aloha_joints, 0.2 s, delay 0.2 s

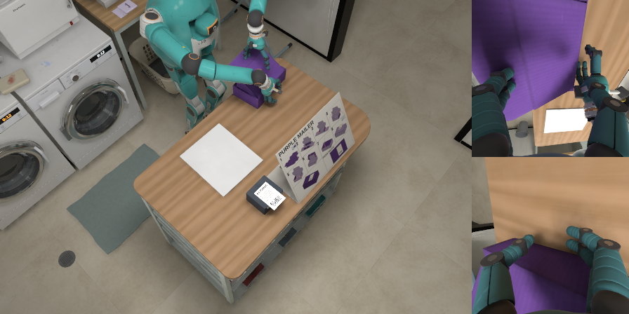R joints 96 34 -93 59 -57 51 -63, 605 -2 924, 12 47 -87, 14 -88 -45, 50, tips 0 -35 145, 12 33 147, -12 33 146. L joints 130 38 -110 90 -56 62 62, 475 3 1066, 12 -8 -99, 99 -2 12, 115, tips 0 68 146, 12 -64 147, -12 -65 147. Torso joints 485. Base. Camera 1334 -1056 2575, -34 34 -87, 75 66 -4
[2.273, 0.667, -1.918, 1.566, -0.973, 1.080, 1.090, 0.91, 0.000, 0.068, 0.146, 0.012, -0.064, 0.147, -0.012, -0.065, 0.147, 1.670, 0.587, -1.629, 1.036, -0.997, 0.887, -1.099, 0.40, 0.000, -0.035, 0.145, 0.012, 0.033, 0.147, -0.012, 0.033, 0.146, 0.485, 0.000, 0.000, 0.000]

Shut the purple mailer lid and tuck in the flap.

[2.302, 0.632, -2.053, 1.819, -1.230, 0.801, 1.397, 0.96, 0.000, 0.069, 0.146, 0.012, -0.070, 0.146, -0.012, -0.069, 0.146, 1.672, 0.588, -1.630, 1.037, -0.998, 0.887, -1.098, 0.40, 0.000, -0.034, 0.146, 0.012, 0.033, 0.147, -0.012, 0.033, 0.146, 0.485, 0.000, 0.000, 0.000]
